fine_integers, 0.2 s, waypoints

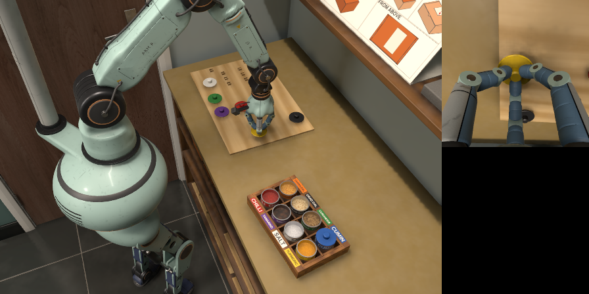R 394 -241 62, 0 0 -100, 85 52 0, 11, tips 0 -14 146, 13 7 146, -11 7 146. Base. Camera -448 -759 1090, 51 42 -75, 60 -80 -4
39376,-24081,6230,-15388,-27363,2,1146,0,-1355,14595,1260,682,14597,-1145,681,14606,0,0,0

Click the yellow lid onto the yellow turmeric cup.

36644,-27298,8430,-15490,-27297,-4,0,0,445,13569,-956,-570,13049,1014,-617,13062,-1,5,-1
